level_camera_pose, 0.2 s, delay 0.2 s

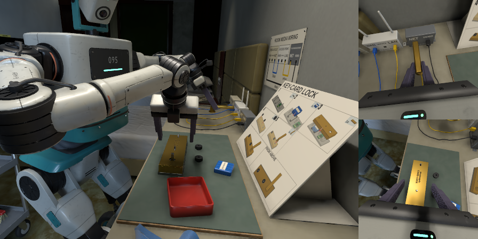R -1 260 639, 4 85 53, 100 0 -8, 92. L 185 240 1005, 57 82 -6, -9 0 -100, 21. Base. Camera 344, 1 30 95, 100 -4 0
R500565410504585553600500492092 L546560501557582494491500400021 B500500500

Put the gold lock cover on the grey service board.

R499565410505584554600500491092 L546560501557582495491500400012
